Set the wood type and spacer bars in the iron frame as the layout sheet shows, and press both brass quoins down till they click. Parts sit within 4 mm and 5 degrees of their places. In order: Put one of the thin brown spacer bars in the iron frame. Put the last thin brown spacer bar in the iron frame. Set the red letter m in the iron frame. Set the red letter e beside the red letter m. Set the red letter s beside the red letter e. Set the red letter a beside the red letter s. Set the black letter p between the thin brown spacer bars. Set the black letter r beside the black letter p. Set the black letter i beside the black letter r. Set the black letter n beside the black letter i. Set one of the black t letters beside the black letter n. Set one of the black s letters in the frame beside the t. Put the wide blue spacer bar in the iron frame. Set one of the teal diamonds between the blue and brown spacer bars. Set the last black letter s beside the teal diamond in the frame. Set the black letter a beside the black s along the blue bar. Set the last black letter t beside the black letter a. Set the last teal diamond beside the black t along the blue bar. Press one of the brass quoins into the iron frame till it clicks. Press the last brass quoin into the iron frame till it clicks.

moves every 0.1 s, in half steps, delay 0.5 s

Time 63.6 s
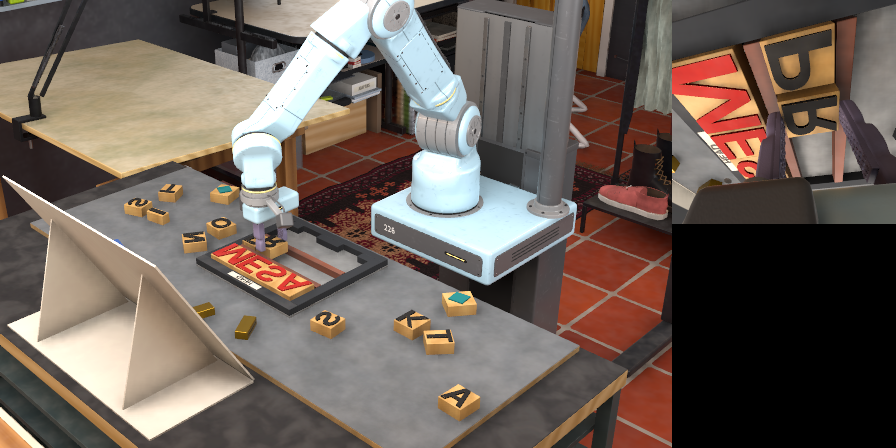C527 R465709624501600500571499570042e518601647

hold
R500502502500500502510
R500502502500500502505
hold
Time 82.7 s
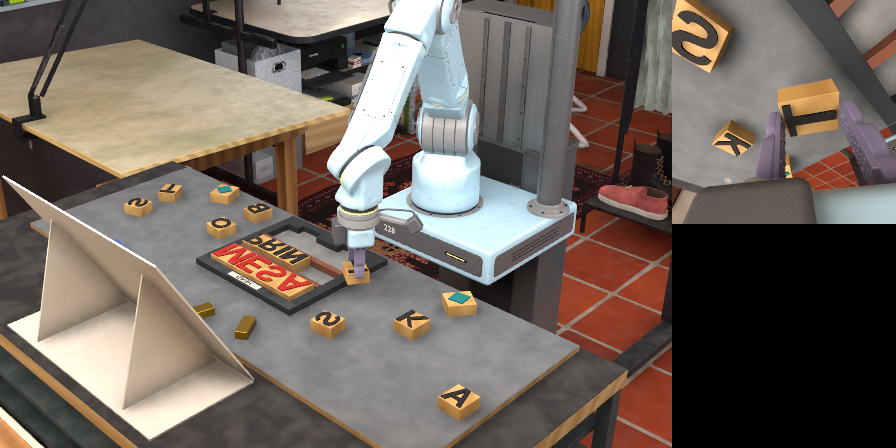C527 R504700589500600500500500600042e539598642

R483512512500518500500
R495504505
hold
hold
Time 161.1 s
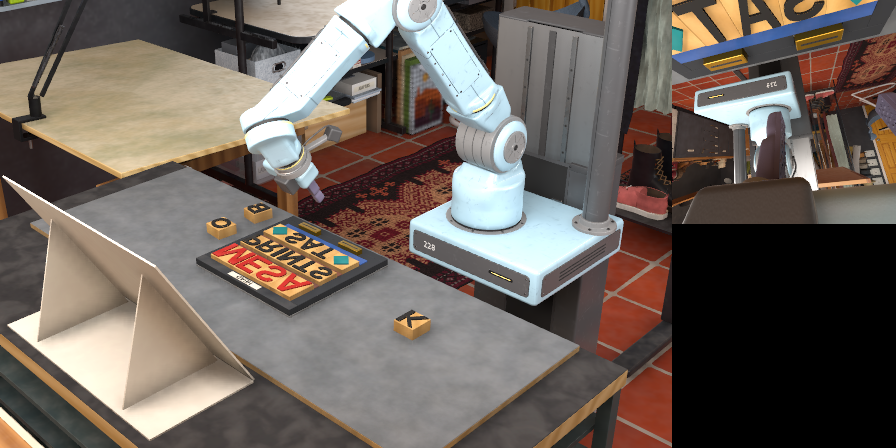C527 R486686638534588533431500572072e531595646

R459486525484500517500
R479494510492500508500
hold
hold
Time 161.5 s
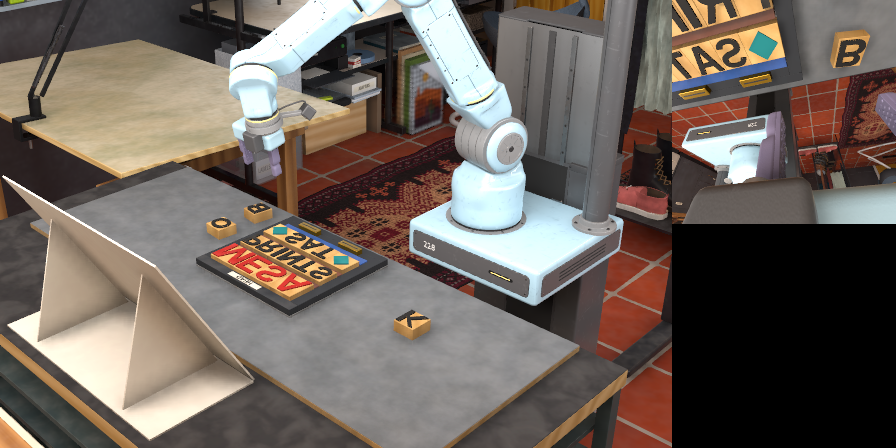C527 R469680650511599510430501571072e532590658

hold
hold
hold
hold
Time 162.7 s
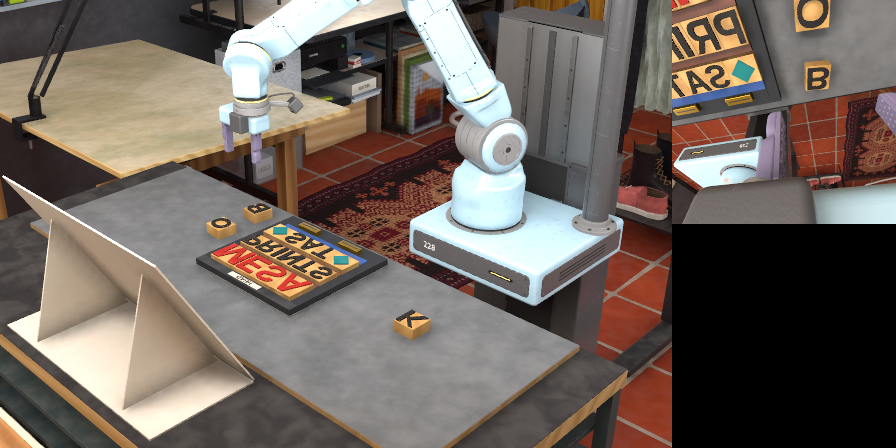C527 R461678654500600500430501572072e532588664

done
